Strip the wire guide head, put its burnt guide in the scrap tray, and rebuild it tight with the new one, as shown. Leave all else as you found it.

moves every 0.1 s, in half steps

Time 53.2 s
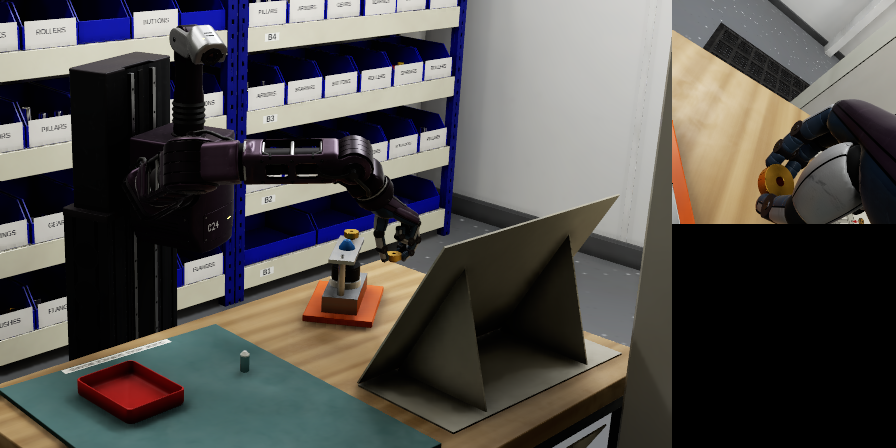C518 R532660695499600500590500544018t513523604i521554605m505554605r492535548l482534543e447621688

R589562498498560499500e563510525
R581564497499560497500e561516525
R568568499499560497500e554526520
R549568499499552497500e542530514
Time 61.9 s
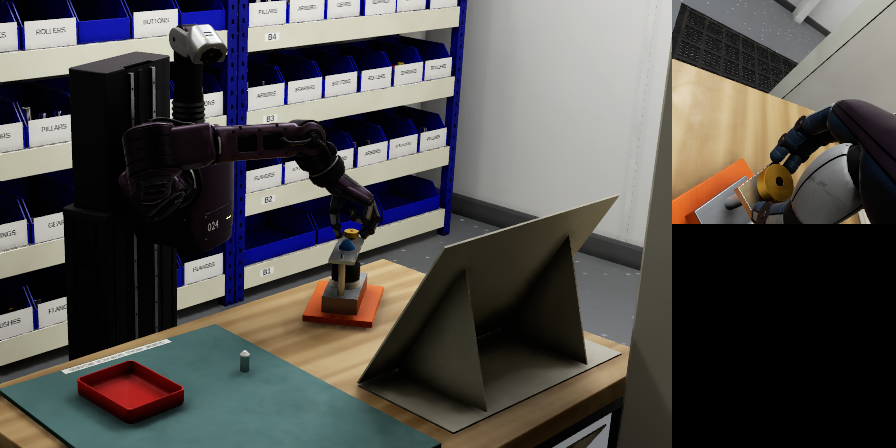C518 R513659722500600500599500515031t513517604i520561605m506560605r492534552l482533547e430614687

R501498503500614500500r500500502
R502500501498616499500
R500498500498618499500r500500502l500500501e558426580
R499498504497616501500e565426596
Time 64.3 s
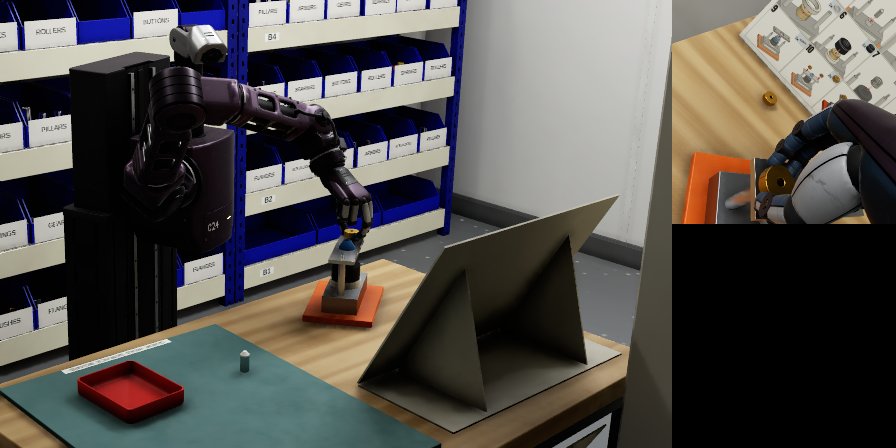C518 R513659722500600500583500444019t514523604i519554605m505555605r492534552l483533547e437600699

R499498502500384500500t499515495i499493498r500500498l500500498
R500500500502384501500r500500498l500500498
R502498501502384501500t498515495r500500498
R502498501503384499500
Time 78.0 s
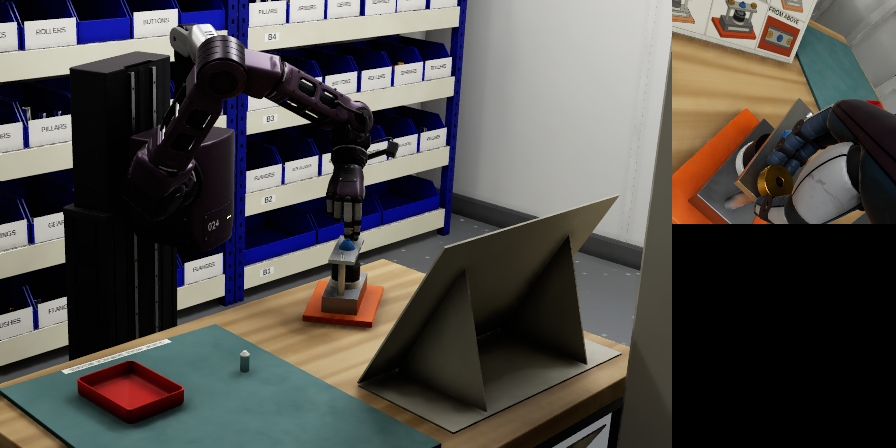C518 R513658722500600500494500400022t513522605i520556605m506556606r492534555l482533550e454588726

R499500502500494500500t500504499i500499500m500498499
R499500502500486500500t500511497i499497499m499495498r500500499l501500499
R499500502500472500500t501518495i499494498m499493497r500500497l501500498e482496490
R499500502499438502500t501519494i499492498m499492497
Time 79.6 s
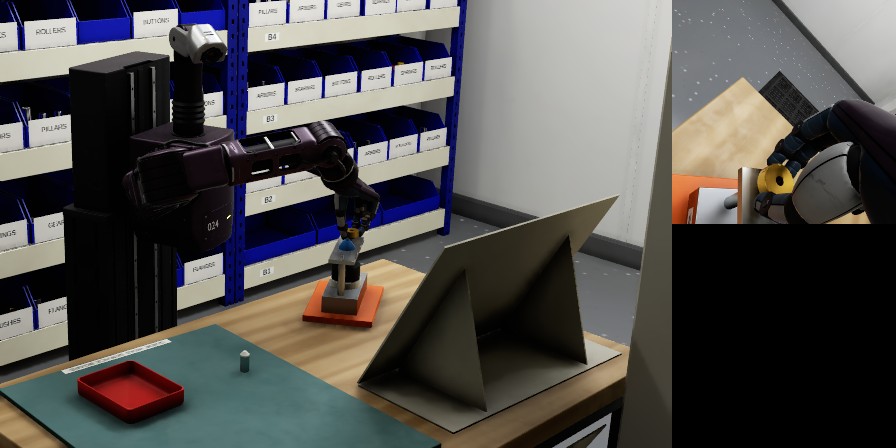C518 R512658722500600500560500580019t514523605i520555605m505554605r492534548l482534543e437625683

R503498505502470501500
Rt497518494r499501499l500501500
hold
Rt498513496i499494498m500495498
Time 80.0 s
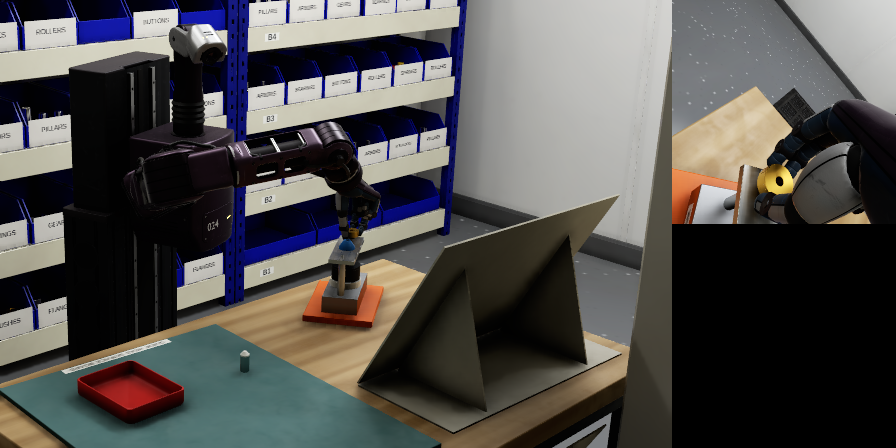C518 R512658722500600500555500584019t513523605i520555605m505554605r491535548l482534543e439626684

R503498505500502500500t500505499i500498499m500498499r501500500
R503500503500506500500t501499500i500501500m500501500r501499501l500499500
R501500503499516502500t500497500i500504500m500504500
R501498503499530502500t500496500i500506500m500505500
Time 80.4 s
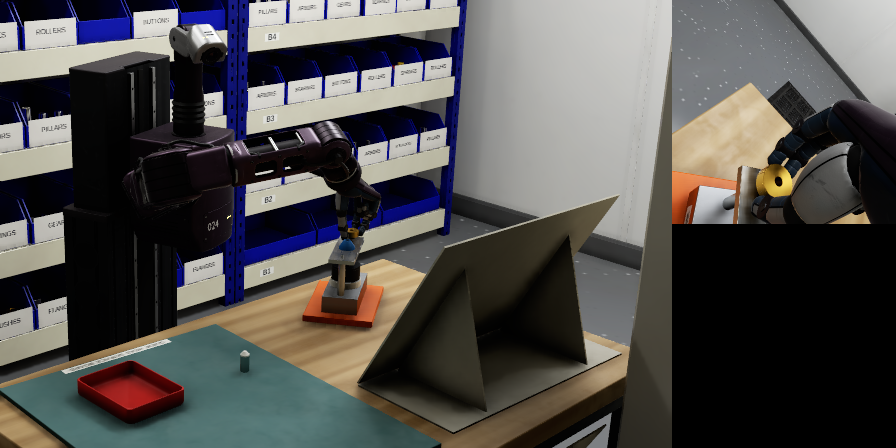C518 R513658722500600500561500579024t514520605i520557605m505557605r492534548l482534543e439625684

R501498503500564500500t499496499i500505500m500505500r500500502l500500501e464478501
R499500502500596500500i500503500r499501504l501499504
R497498503500612500500t499499500r499500504e460444518
R498498506500616500500t499501500
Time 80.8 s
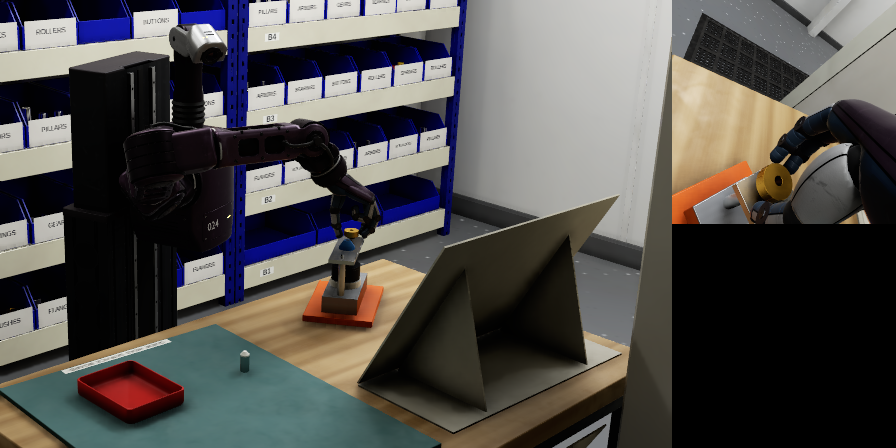C518 R513658722499600500597501524031t513517604i520561605m505561605r492534552l482533547e431618685

R501498504500616500500t499501500r500500502l500500501
R501500503501616498500r500500502l500500501e530442544
R502500501498618499500l500500501e547434560
R502498501498618499500r500500502l500500501e561428577
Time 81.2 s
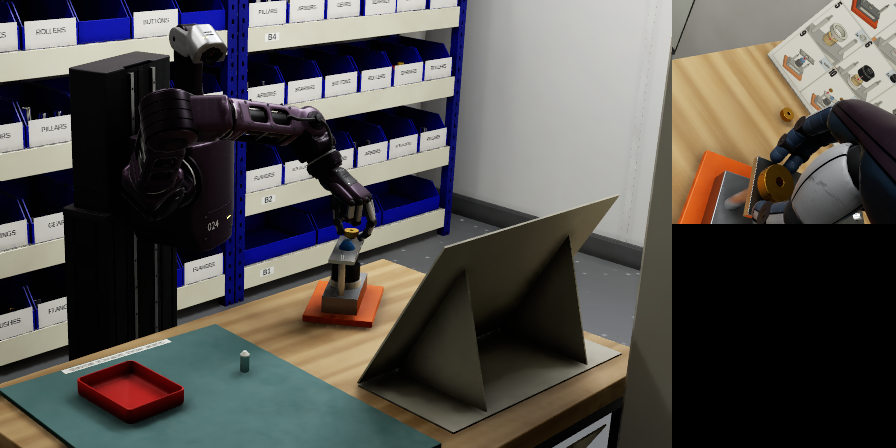C518 R513658722500600501583501444031t513518604i520561605m505561605r492534554l482533548e436604695

R501498504497616501500l500500501e564418606
R499500504499616502500l500500501e565420627
R499498502497618501500l500500501e566434638
R499498502497610501500e565464616
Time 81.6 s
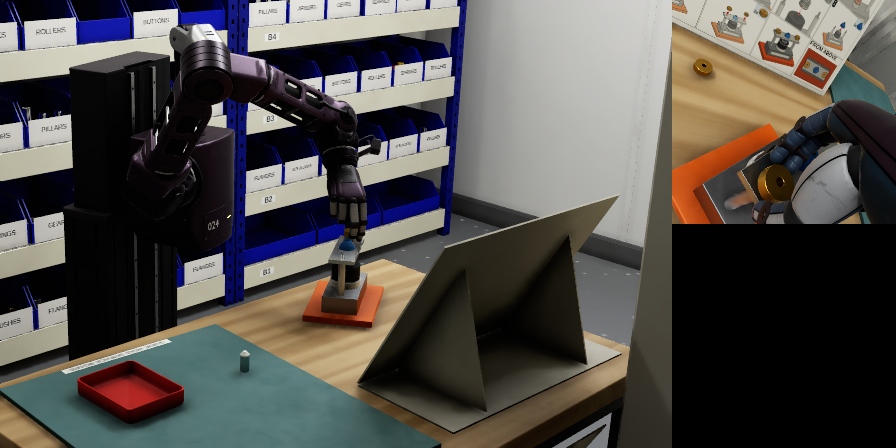C518 R513658722500600500515500401031t513518604i520561605m505561605r492534555l482532549e449589719

R499498502498570499500
R499500502500528500500
hold
R499500502499500502500
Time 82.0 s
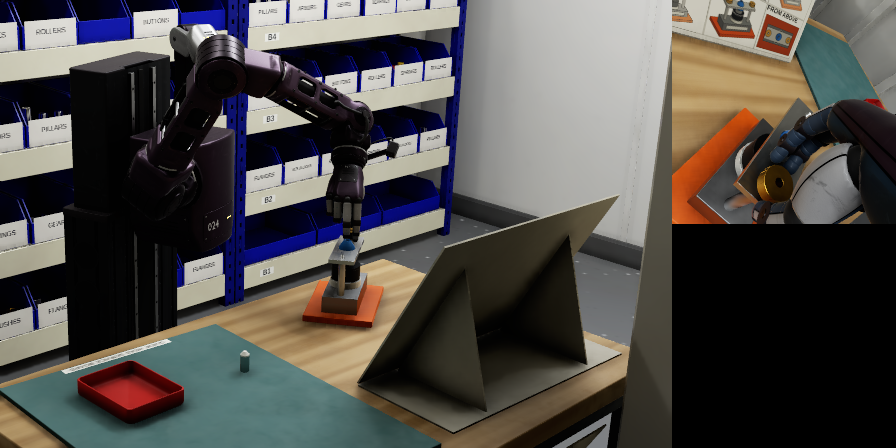C518 R513658722500600501493501400031t513518604i520561605m505561605r492534555l482533550e454588727

R501498504
hold
Rt500505500i500495500m500495500
R499500502
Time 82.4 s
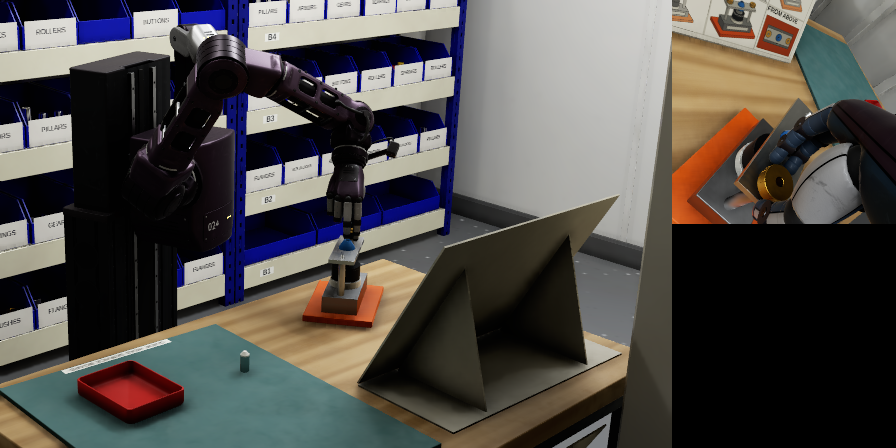C518 R513658722500600500494500400026t513520604i520559605m505558605r492534555l482533550e454588727

R499500502500498500500i500495500m500495500
R499500502500496500500i500495500m500495500
R499500502500494500500t500499500i500495500m500495500
R499500502500486500500t500501500i500499500m500499500
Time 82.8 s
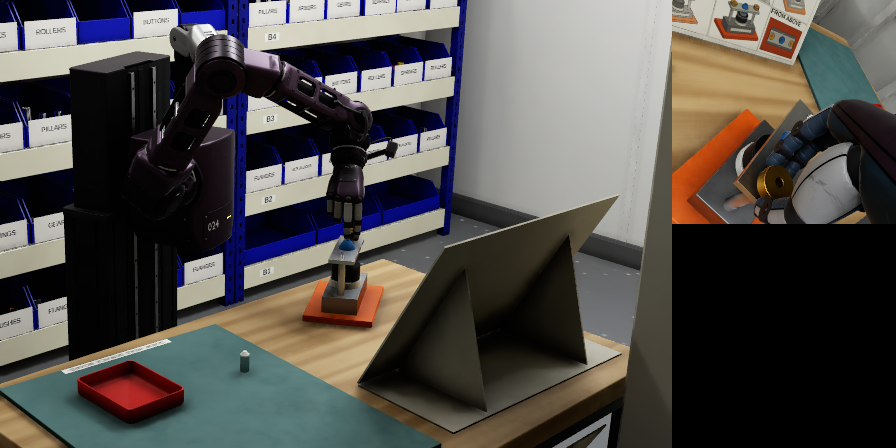C518 R513658722500600500497500400021t513520605i520554606m505554606r492534555l482533550e454588727

R501500504500472500500t500508498i499498499m500498498r500500499
R501498504500438500500t501515496i499496498m500496497r500500497l501501498e458496467
R501500503500404500500t501517495i499493498m500493497e438512427
R499498502500386500500e431544384
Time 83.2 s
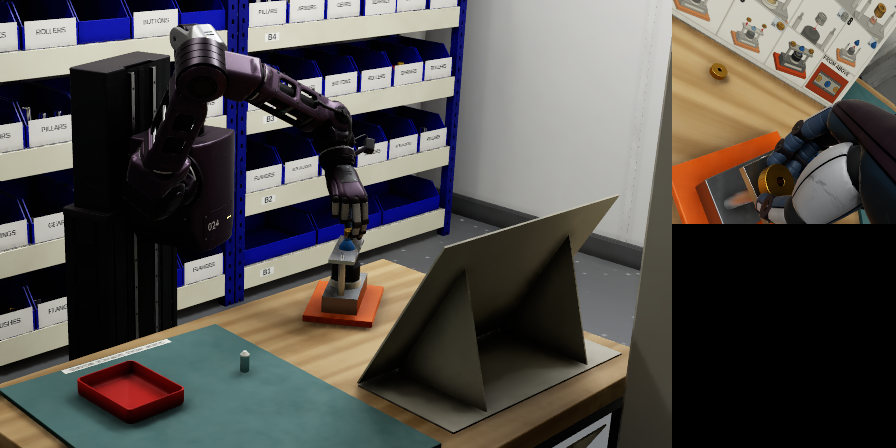C518 R513658722499600500547500412019t513524604i520555605m505555605r492534553l482533548e446588719

R501498503501384498500i499492498m500492498r500500498l500500498e436578363
R501498503501386498500r500500498e441596373
R501498503501386498500m500492497r500500498l500500498e448606392
R501500503500386500500
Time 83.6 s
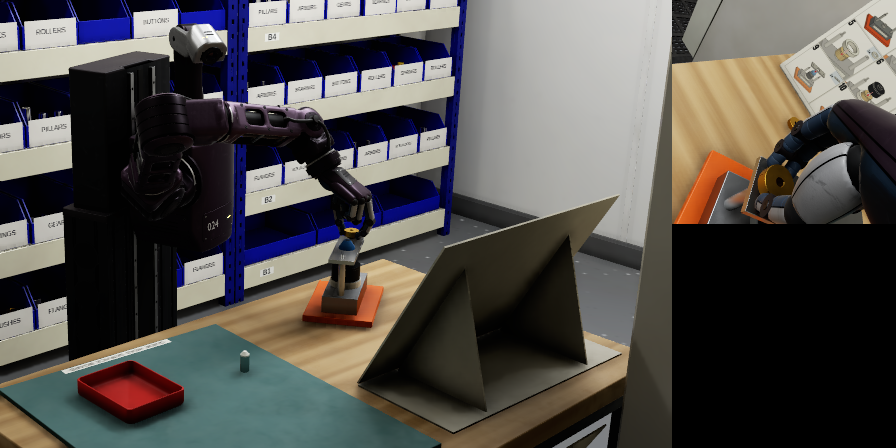C518 R513658722500600500596500474018t513523604i520554605m505554605r492534551l482533546e434606693

R501500503500384500500r500500498l500501498
R501498503500382500500
R501498503502382501500
R501500503502384501500r500501498l500501499
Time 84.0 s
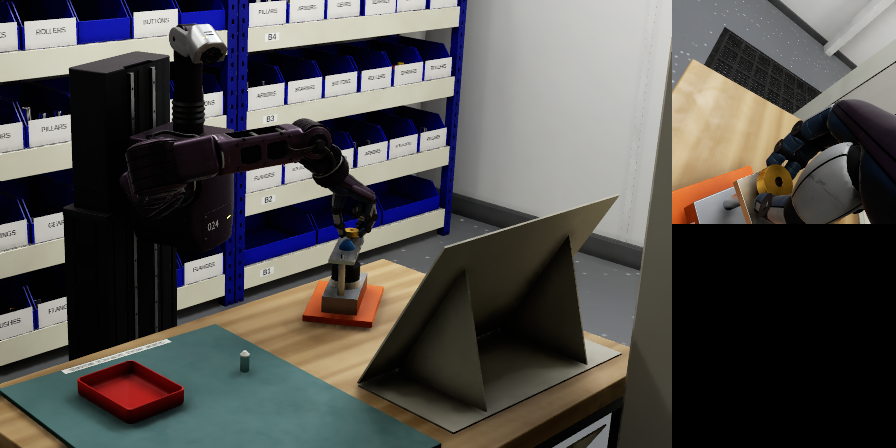C518 R513658722500600500584500554018t514523604i520554605m505554605r492534549l482534544e433621684

R501500503502392501500e549528499
R501498504502430501500
R501498504500472500500t498516496m500494498r500501499l500500499
hold
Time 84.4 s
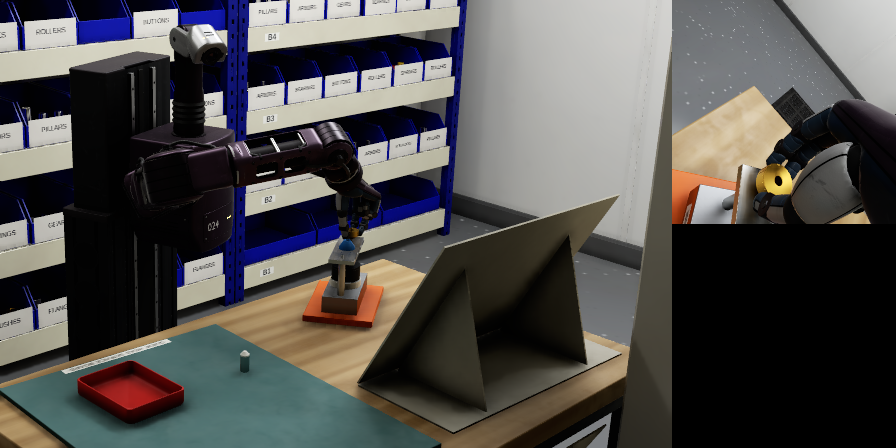C518 R513658722501600500555499583018t515523604i520554605m505554605r492535547l482535543e439625684

hold
R501500504499502502500t498512496i499494498m500495498
R501500504499504502500t500504499i500498499m500498499
R501498504499514502500t501499500i500501500m500501500
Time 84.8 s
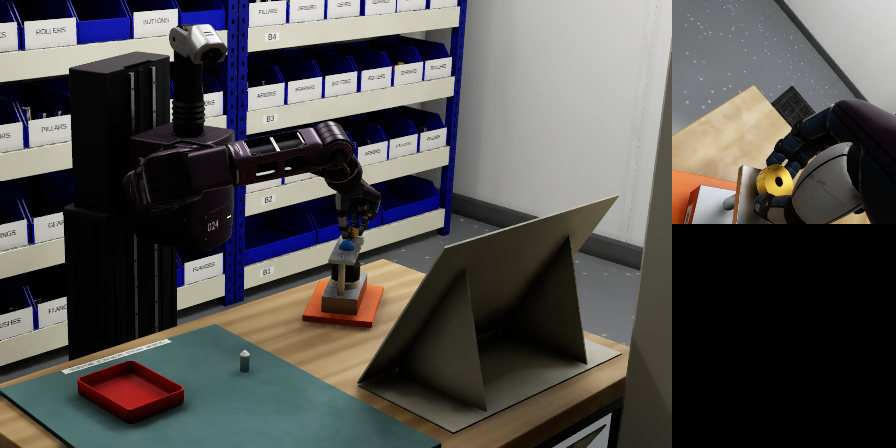C518 R513658722500600500557500582020t514522605i521554605m505554605r492536547l482535543e439625684

R501498503500530500500t501497500i500504500m500503500
R501500503500564500500t500496500i500506500m500505500e462476500
R499500502500596500500
R499498504500612500500t500498500
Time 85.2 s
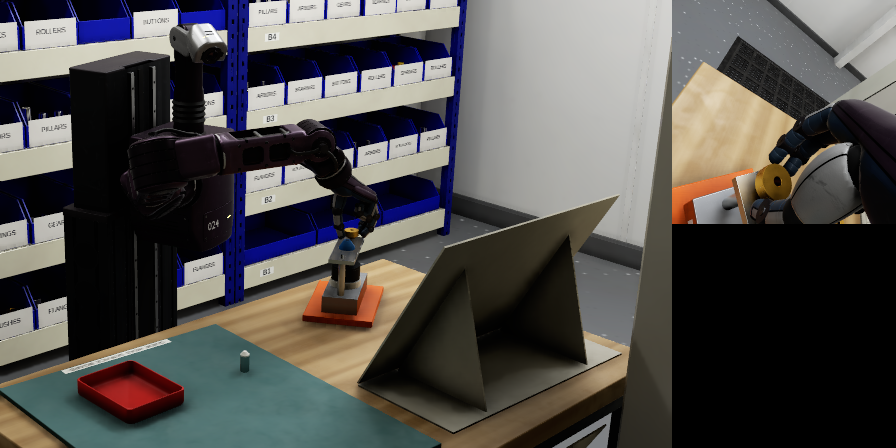C518 R513658722500600500590500543029t514518605i521560605m505559605r492536547l482535543e433620684

R499498504500616500500m500502500r500500501l500500502e480434534
R501498504500614500500t499500500r500498505l500499502e506438538
R501498503498616499500r500499504l501498505
R501498503498618499500i499500500l500499503
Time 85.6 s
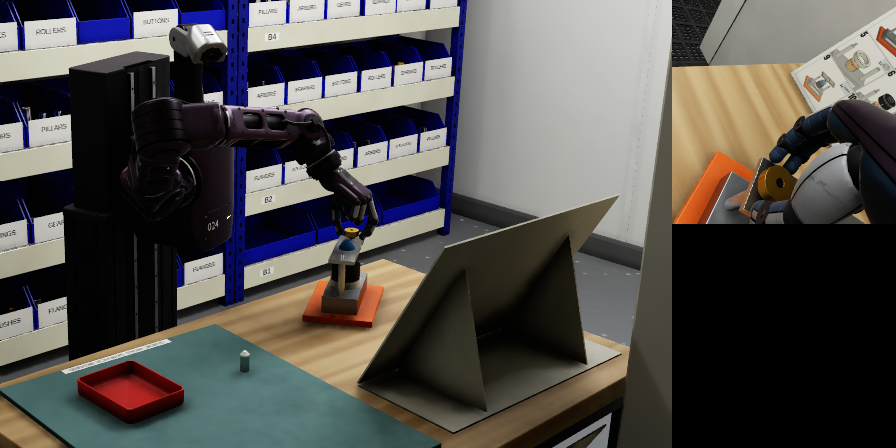C518 R513658722500600501593501463030t513518605i521560605m505560605r492534551l482533546e433608692

R499500502498616499500r500500502l501498503e558426578
R499500502497618501500l501499502e565422602
R499498502497618501500r500500502e566424623
R499498502497618501500t499500500r500500502l500500501e567436634
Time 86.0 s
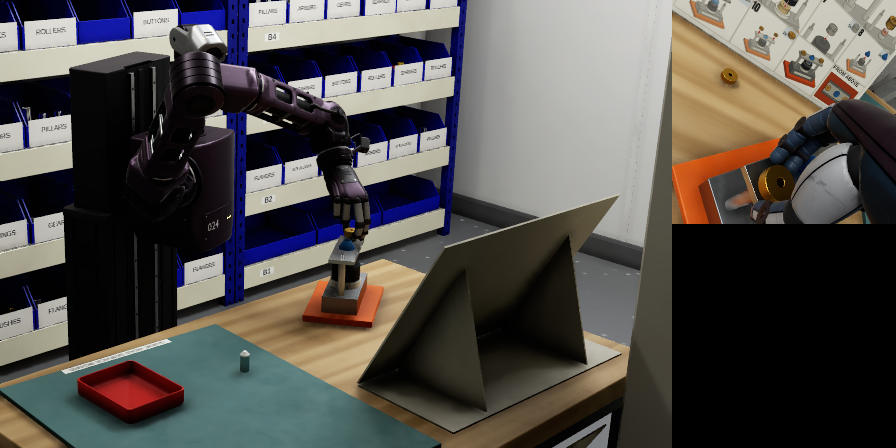C518 R513658722500600501535501406030t513518605i520560605m505561605r492534553l483532549e445593711

R499498502497610501500l500500501e564460618
R499498502497570501500r500500502
R499500502500528500500
R497500501500504500500l500501501
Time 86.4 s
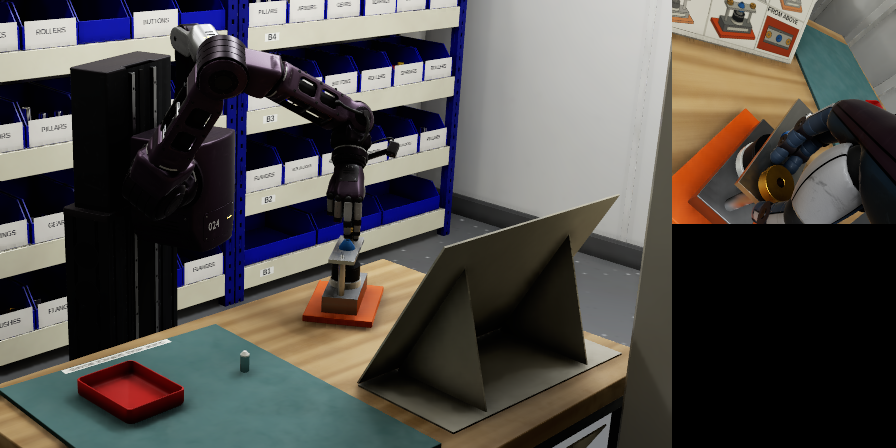C518 R513658722501600500493500400030t512518605i520560605m505561605r492534555l482532549e454588727

hold
R501498504
hold
Rt500506500i500496500m500495500
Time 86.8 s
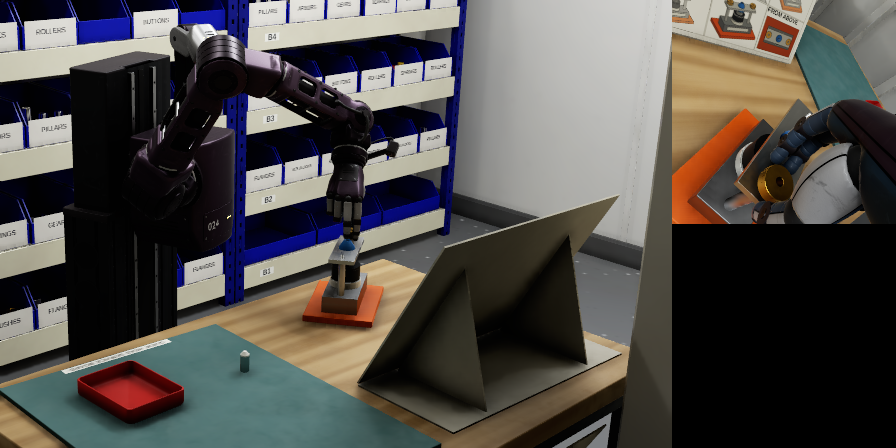C518 R513658722500600500494500400030t512518605i520560605m505560605r492534555l482533550e454588727

R499500502
R499500502500498500500t500506500i500496500m500495500
R499500502500496500500t500501500i500496500m500495500
R499500502500490500500i500496500m501500500
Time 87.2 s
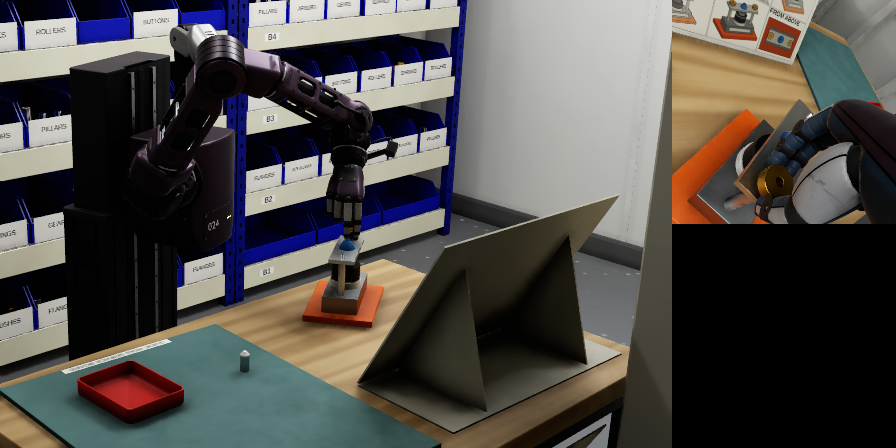C518 R513658722500600500496500400021t513521605i520555605m505556606r492534555l482533550e454588726

R499500502500482500500i500495500
R501498503500456500500t500508498i500499499m500497498l500500499e471496480
R501500503500420500500t501514496i499497498m499493497r500500497l500500498
R499500504500394500500t500515496i499496498m499493498e433522410
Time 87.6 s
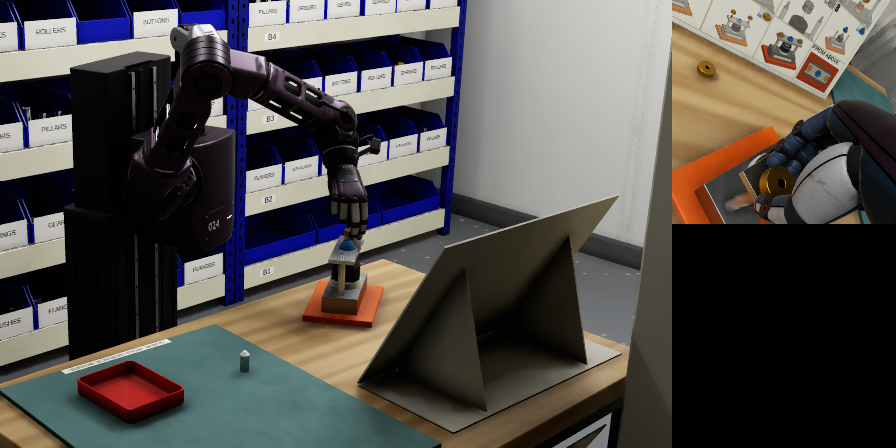C518 R513658722500600500536500407019t514523604i520554605m505555605r492534554l482533549e448588721

R497498501500386500500t500515496i499495499m500493498l501500498e432556376
R499498502500382500500t499515496i499494499m500492498r500500498l501500498e436590363
R500500500500384500500t499516495i499493498m500491497r500500498e444606378
R500500500501384498500t498516495r500500498l500500498e453606402
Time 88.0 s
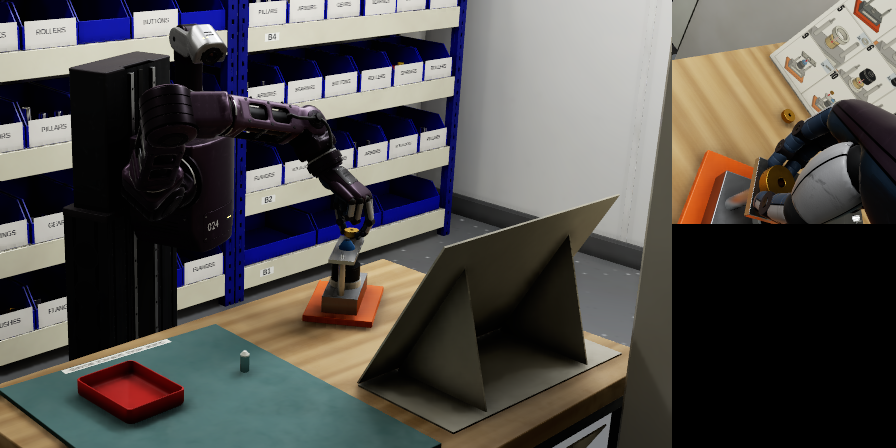C518 R513658722499600500594501465018t515524605i519554605m505555605r492534551l483533547e436603696

R500498500501384498500r500500498l500500498
R500498500500386500500r500500498
R502500501500386500500
R503500499502384501500t497516495r499501498l500501498
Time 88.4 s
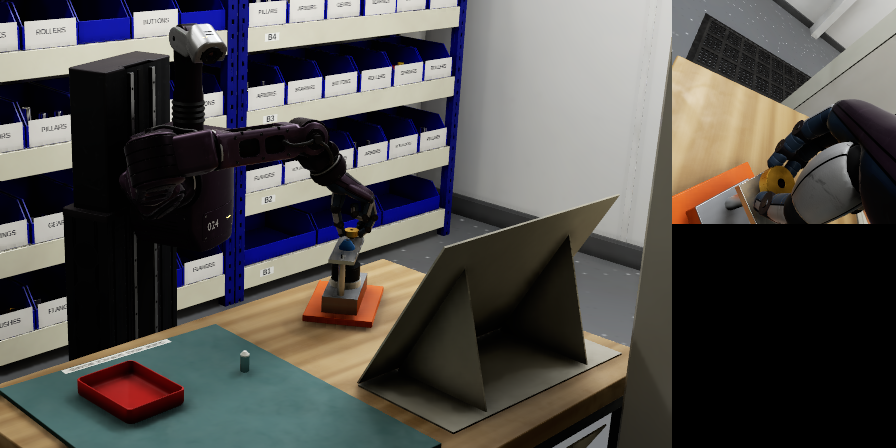C518 R512658722500600499590501544018t515524605i519554605m505555605r492534549l482533545e432619685

R503498499502384501500
R504498501503406499500e546524501
R504498501503450499500
Rt496517494r500501499l500501499
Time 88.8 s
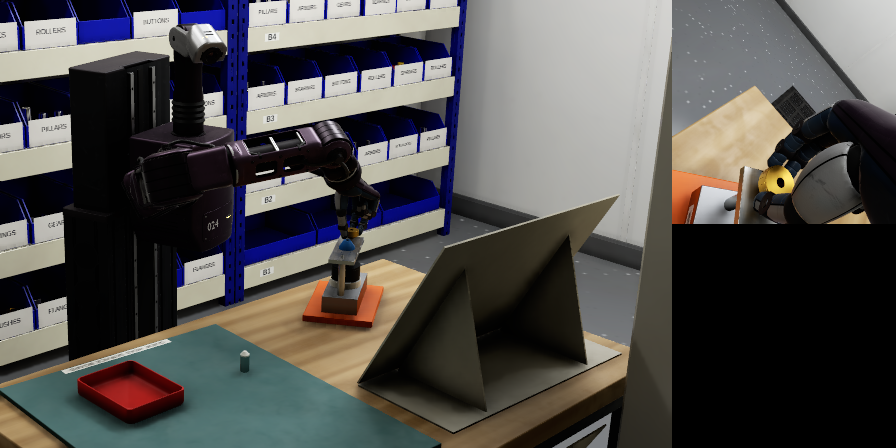C518 R512658722500600500555500583018t515523605i520554605m505555605r491535548l482534543e439625684

hold
hold
R501500503500500500500
hold
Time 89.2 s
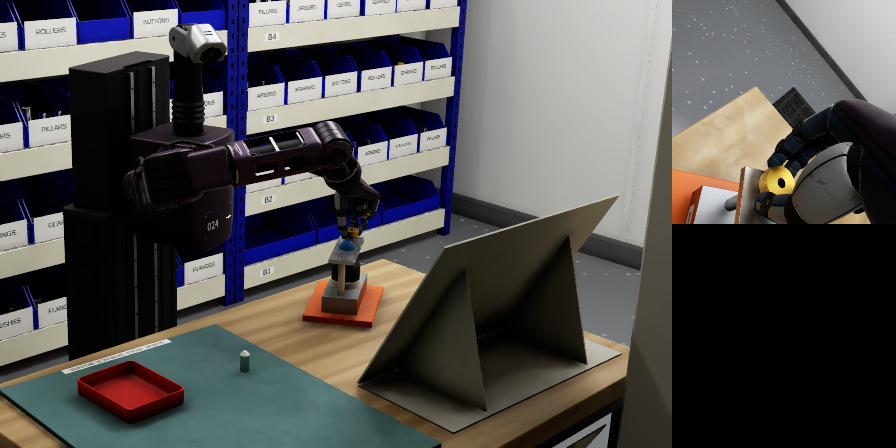C518 R512658722501600500555500583018t514523604i519554605m505555605r491536547l482535543e439625684

Rt495517495
hold
Rt497510497i500497499m500495498
R506498502499502502500t501502500i500499500m500499500
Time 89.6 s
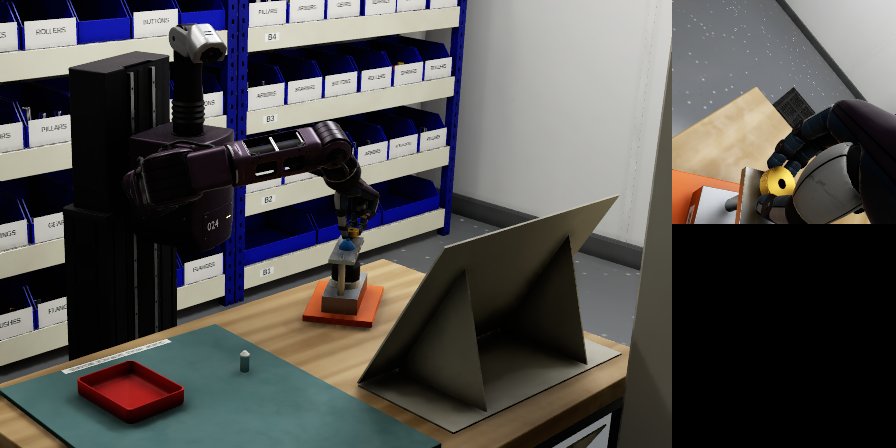C518 R512658722501600500555500583019t512523605i520553605m505555605r491536547l482535543e439625684

R506498500501508503500t501499500i500502500m500502500
R506500502502518501500t501497500i500504500m500504500
R504500501500540500500t500497499i500505500m500505500
R501500503500574500500i500503500
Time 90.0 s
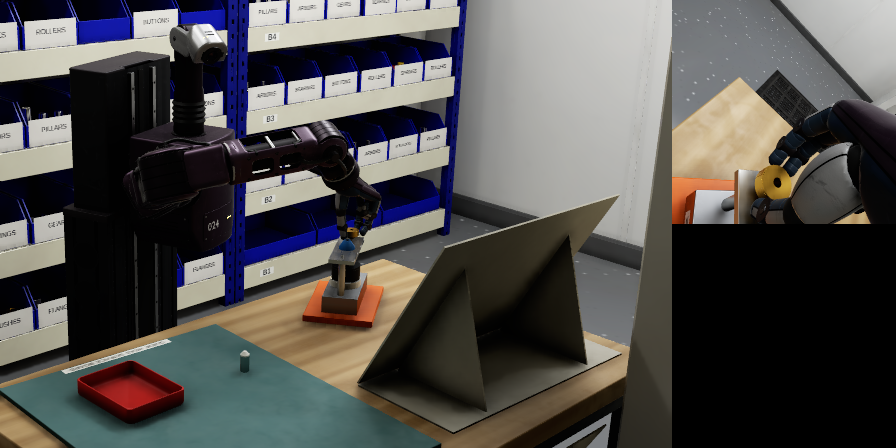C518 R513658722500600500572500570028t514519605i520558605m505559605r491536547l482535543e437624684

R499498502500602500500i500501500e454456510
R497498503500612500500t499499500
R499498504500616500500r500500501l500499502
R501498503500616500500t499500500i500501500r500499503l500499503
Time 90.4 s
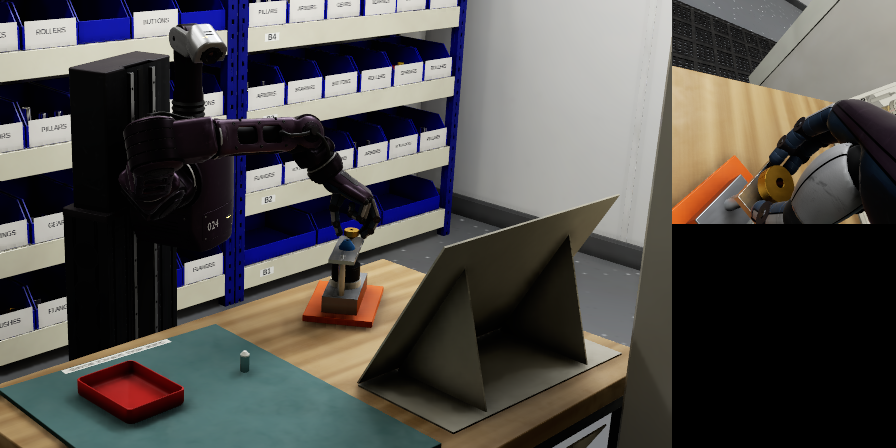C518 R513658722500600501600500497029t513517604i520558605m505560605r491536548l482534544e431614687

R501498503500616500500i500502501r500497504l501498503
R499500502498616499500r500499505l501499504
R499500502497618501500l500500503e562424586
R501500503497618501500r500501503l500500503e565414614
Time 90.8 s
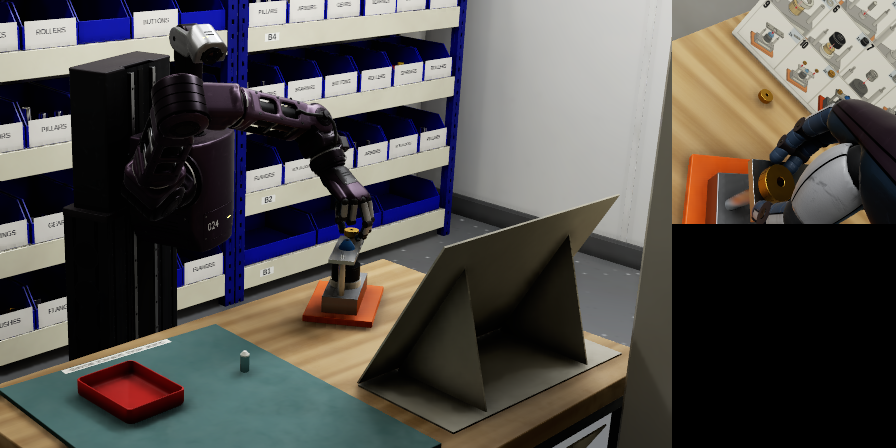C518 R513658722500600501565501424030t513518604i520560606m505560605r492534553l482533548e440600700

R499498502497618501500r500500502e566422632
R499498502497616501500e566446630
R499498502499600502500r500500501l500500501e559472602
R501498503500556500500r500500501
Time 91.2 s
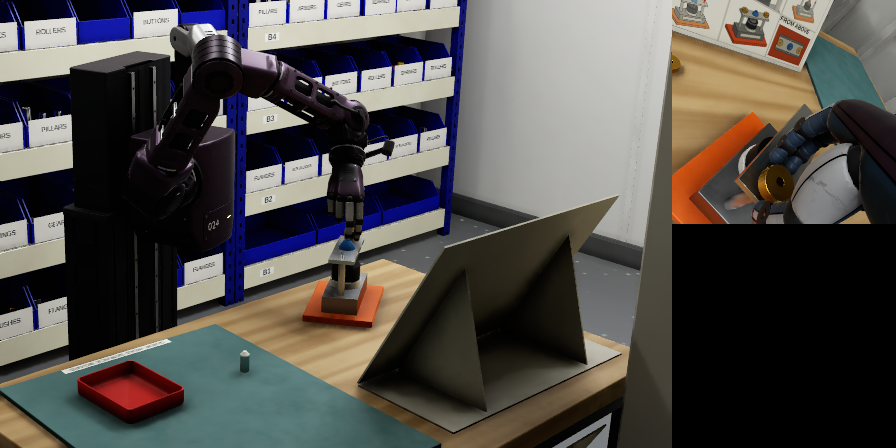C518 R513658722500600501497501400030t513518604i520560606m505560605r492534555l482533550e452588725

hold
R497500501
R497498503497500501500
hold
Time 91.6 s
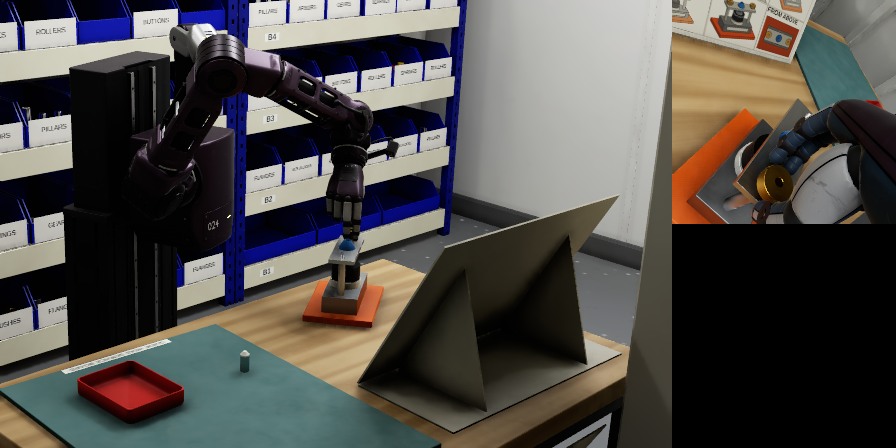C518 R513658722500600500494500400030t513518604i520560606m505560605r492534555l482533550e454588727

R501500504500500500500
R501500503t500504500i500494500m500495500
hold
R499500502500498500500t500504501i500494500m501495500
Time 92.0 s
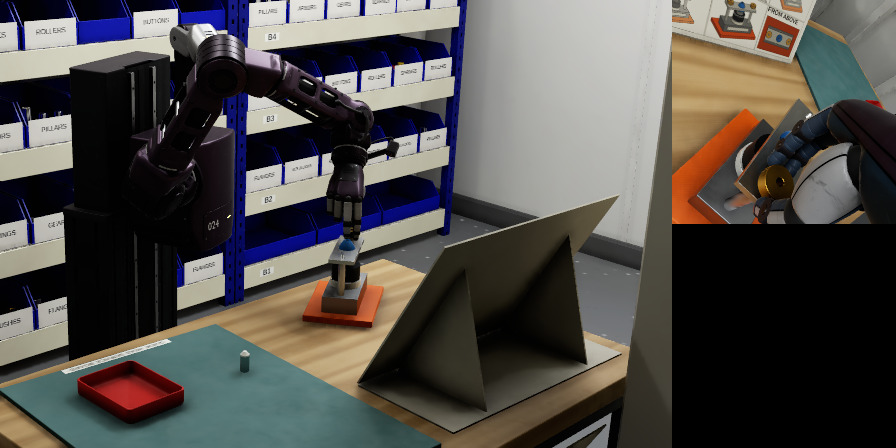C518 R513658722500600500494500400023t513521604i520556606m505556606r492534555l482533550e454588727

R499500502500496500500t499504500i500493499m501494499
R499498502500492500500t500501499i500497499m500498499
R501498504500484500500t500508497i499495498m499496498r500500499l501500499
R501498504500462500500t501515496i499493498m499494498r500500497l501500498
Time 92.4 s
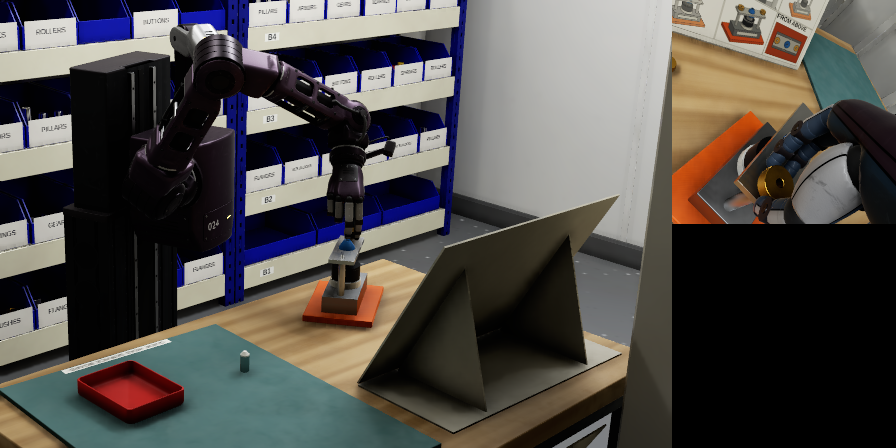C518 R513658722500600500503500400020t513522604i520554605m505555605r492534555l482533549e453588726

R501498504500426500500t501517495i499492497m500493497
R499498502500398500500i499492498m500492497l500500498
R499498502500386500500i498492498m500491497r500500498l500500498e430548386
R499498504500384500500t500515496r500500498e435584367
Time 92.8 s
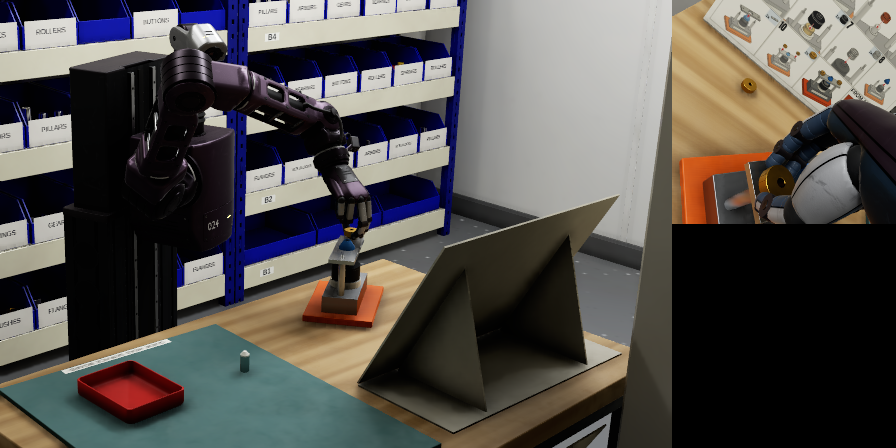C518 R513658722499600500568501427018t514523604i520553605m505555605r492534552l482533547e442592710

R499496502501386498500r500500498l501500498e442602375
R499496502501386498500e450606397
R499496502500384500500r500500498l500500498
R500496500500382500500
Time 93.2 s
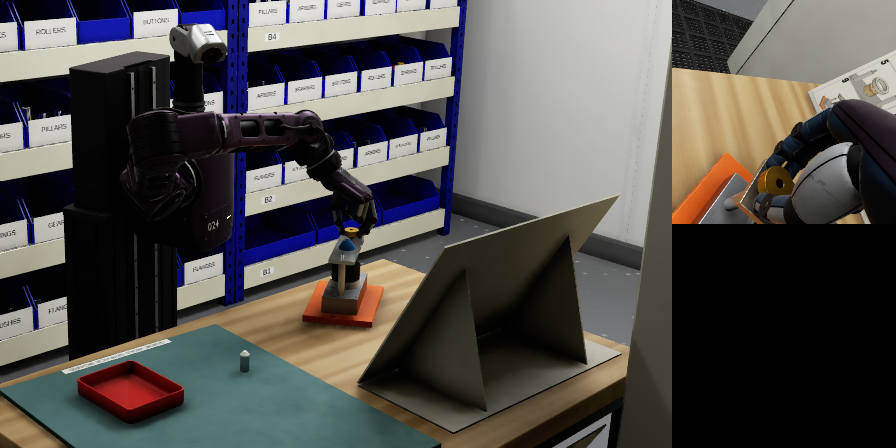C518 R513658722499600499600501501018t514523604i520553606m505554605r492534550l482533545e432612689

R502496501502384501500
R502496501502384501500t499516495m500493497r500501498l500501499
R501496503502384501500e541542491
R501496503503402499500
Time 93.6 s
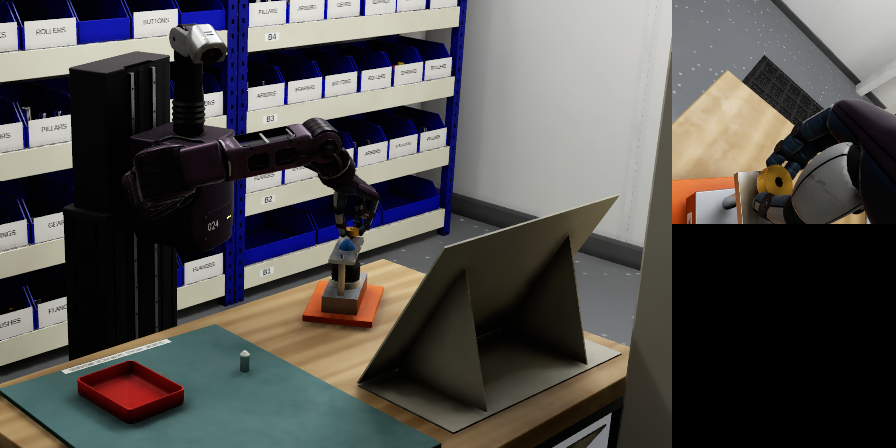C518 R513657722500600499568501574018t515523604i520554606m505554605r492535548l482534544e436624684

R503496505503442499500e530510504
hold
hold
R499500504501500503500t498511497i499493498m500494498r500501499l500501499
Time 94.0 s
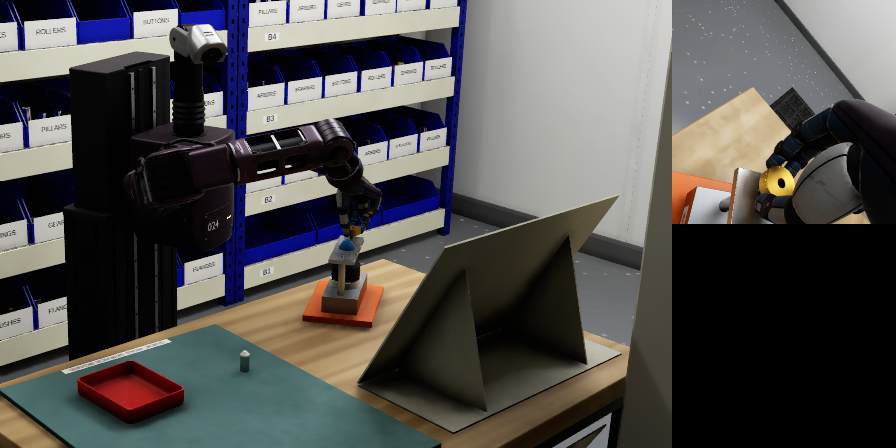C518 R513657722501600500555500583018t513523604i520553606m505555606r492535548l482534543e439625684

Rt498510497i499494498
R499500502t499510497
R501492503500502500500i499495498r499501500
R504474501500506500500
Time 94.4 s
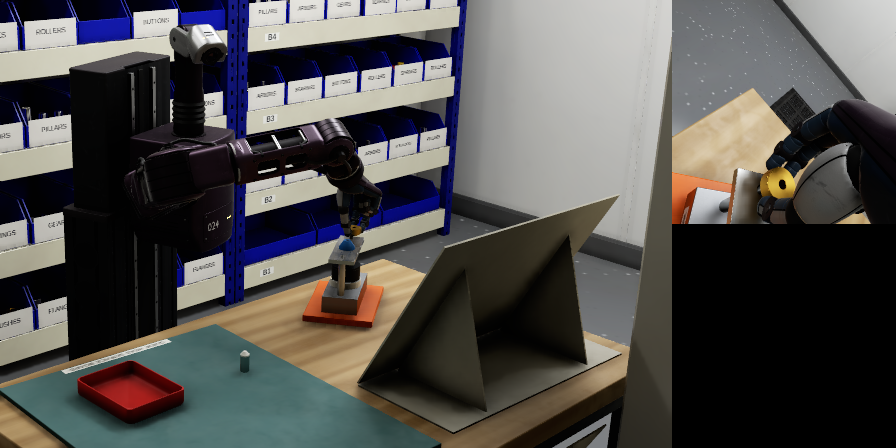C518 R513656722500600500556500583019t511522604i520552605m505555606r491536547l482535543e440625684

R518462497500516500500t502511497
R546470490498534499500
R570494481498550499500e525474519
R583526477500556500500t502513497m500492497
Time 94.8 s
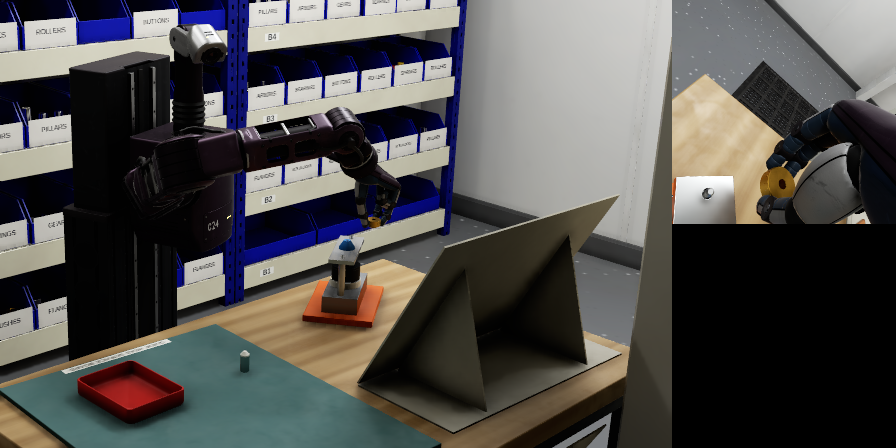C518 R524652719500600500576500565019t512522604i520553605m505555606r491536547l482535543e443620687

R586548476500558500500t502514496i499494498m500492496
R587558474498558499500t502516496i499493498m500491496
R587560474498558499500
R586560476499558497500e558496534
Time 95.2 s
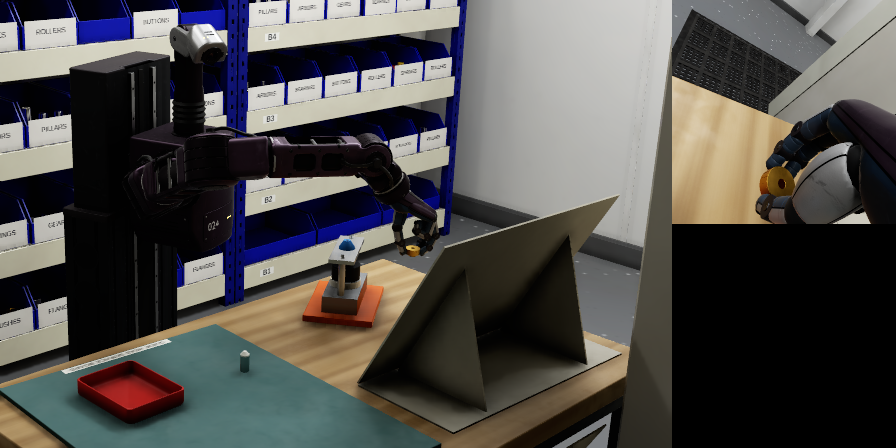C518 R542664714499600501595501530018t513523604i520552605m505555605r491536547l482535543e454620692

R581564478499558497500e561496539
R568566480499558497500e558508534
R551568485499552497500e551520525
R532566492499538497500e536530512
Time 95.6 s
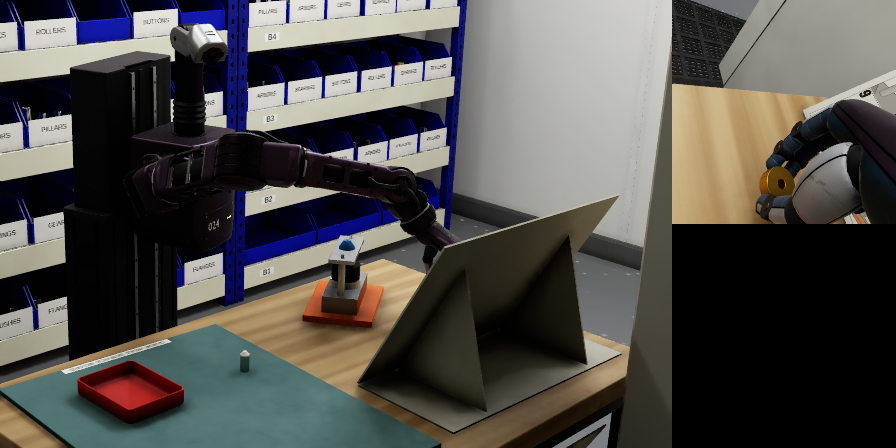C518 R555678710500600501600501492018t513523604i520552605m505555605r491536547l482535543e465622699

R518558497498524499500e525528506
R506544500498512499500e515524501
R502530501e507518498
R499514502e501512496
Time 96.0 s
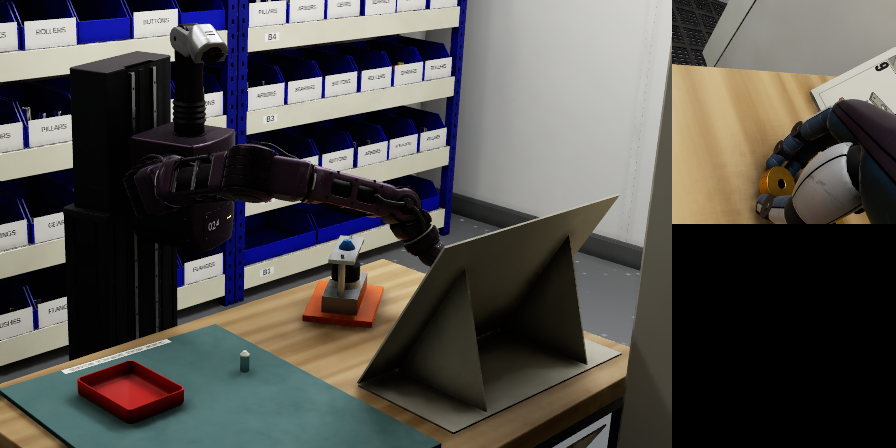C518 R556686709500600500599500484018t513523604i520552605m505555605r491536547l482535543e469627700

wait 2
Rt501510498i499496499m500495498
Rt500502500i500499500m500499500
Rt500498500i500502500m500502500
Rt500496500i500504500m500504500
Rt500493500i500509500m500508500r500499501l500500501
Rt500480500i500522500m500520500r500500503
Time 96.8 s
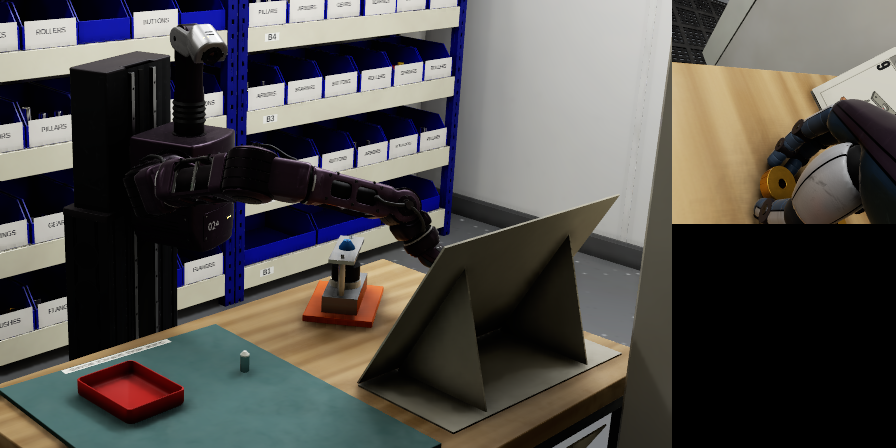C518 R556687709500600500599500484027t513519605i520557605m505559605r491536547l481535543e469627699

Rt500477499m500520500r500499504l501498504
Rt500485499i500515499m501517499l501497504
Rt500497499i500505499m501510498r501498504l501499504
Rt500502500i500501500m501506499r500499504l500500503
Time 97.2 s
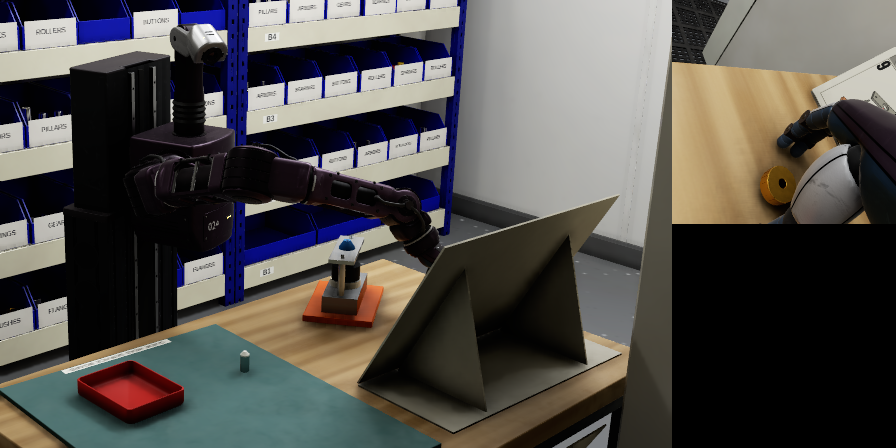C518 R556687709500600500599500484067t513499604i520578605m505580605r491535552l482533547e469627699

Rm500498500r500499503
Rm500495501
R499486502t500501500i500499500r500500501l500500501
R497460501
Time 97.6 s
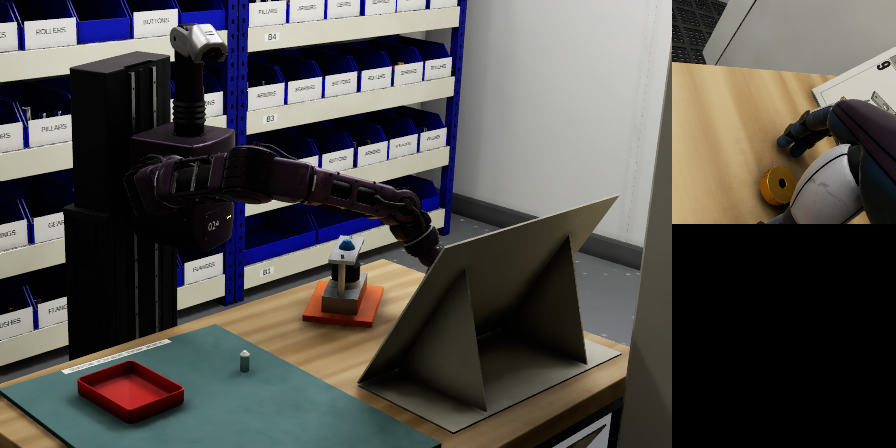C518 R556686709500600500599500484064t513501604i520577605m505578605r492534555l482533549e469627699

R489432503
R472412503m500499500
R453410503
R429420504e433452480
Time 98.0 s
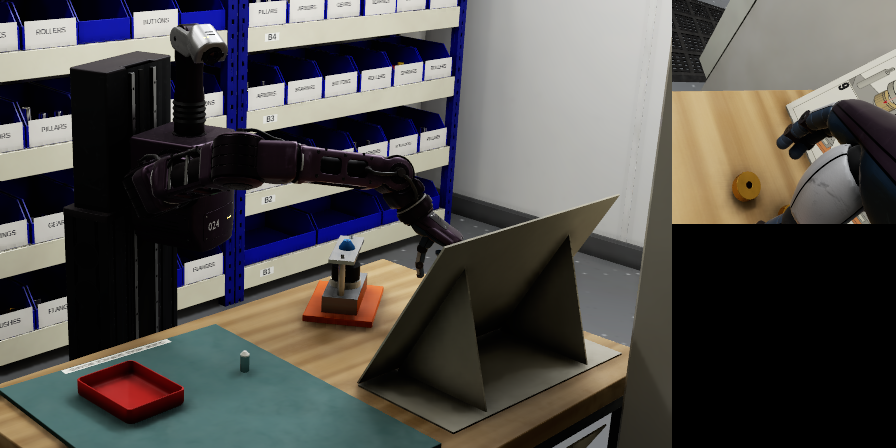C518 R551670709500600500599500484062t513502604i520576605m505577605r492534555l482533550e462620698

R415430503e420456475
R406436504e413464475
R404440504e413474475
R402442503e410482478
